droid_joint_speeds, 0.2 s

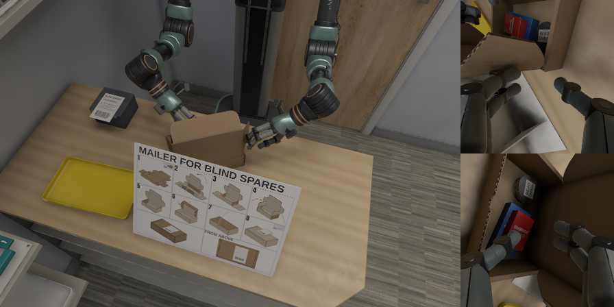R joints 25 2 88 42 -91 -47, 603 -96 121, 28 65 -71, 45 56 69, 43, tips 0 -31 145, 12 29 147, -12 29 147. L joints 26 3 86 44 -92 -48, 605 107 120, 26 -65 -71, -44 58 -69, 43, tips 0 31 146, 12 -29 146, -12 -29 147. Torso joints 741. Base. Camera 1144 133 905, -52 -10 -84, -22 98 1

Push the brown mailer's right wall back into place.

[0.18, -0.27, 0.07, -0.86, -0.44, -0.26, 0.63, 0.000, -0.012, 0.000, 0.000, 0.012, 0.000, 0.000, 0.012, 0.000, 0.15, -0.24, 0.09, -0.78, -0.40, -0.24, 0.62, 0.000, 0.012, 0.000, 0.000, -0.015, -0.003, 0.000, -0.017, 0.000, 0.000, 0.000, 0.000, 0.00]
